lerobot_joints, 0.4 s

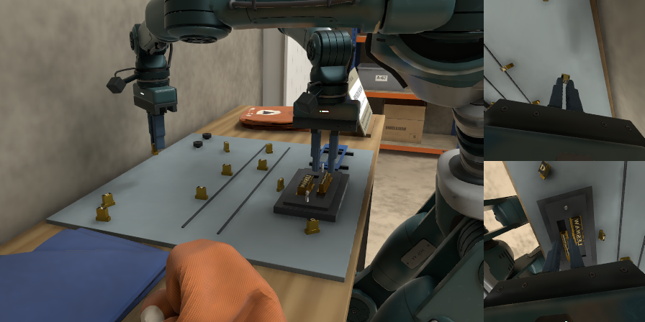R joints 89 -2 -105 119 -98 77 -148, 218 58 82, -1 0 -100, 100 0 -1, 17. L joints 89 11 -103 60 -84 78 -76, 568 62 92, 0 -1 -100, 82 -57 0, 8. Torso joints 393. Base. Camera 100 795 355, 33 -88 -34, -94 -35 -1
{"right_j1.pos": 89.0, "right_j2.pos": -1.7, "right_j3.pos": -104.9, "right_j4.pos": 119.4, "right_j5.pos": -97.9, "right_j6.pos": 77.3, "right_j7.pos": -148.1, "right_grip.pos": 15, "left_j1.pos": 89.4, "left_j2.pos": 11.1, "left_j3.pos": -103.3, "left_j4.pos": 60.0, "left_j5.pos": -83.5, "left_j6.pos": 77.8, "left_j7.pos": -76.5, "left_grip.pos": 7, "t1.pos": 393.2, "forward.pos": 0.0, "left.pos": 0.0, "turn_left.pos": 0.0}

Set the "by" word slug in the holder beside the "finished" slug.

{"right_j1.pos": 89.2, "right_j2.pos": -1.7, "right_j3.pos": -104.7, "right_j4.pos": 119.5, "right_j5.pos": -97.6, "right_j6.pos": 77.5, "right_j7.pos": -148.2, "right_grip.pos": 15, "left_j1.pos": 92.4, "left_j2.pos": 15.9, "left_j3.pos": -106.5, "left_j4.pos": 72.1, "left_j5.pos": -82.5, "left_j6.pos": 75.1, "left_j7.pos": -18.9, "left_grip.pos": 5, "t1.pos": 391.3, "forward.pos": -0.2, "left.pos": 0.0, "turn_left.pos": 0.0}
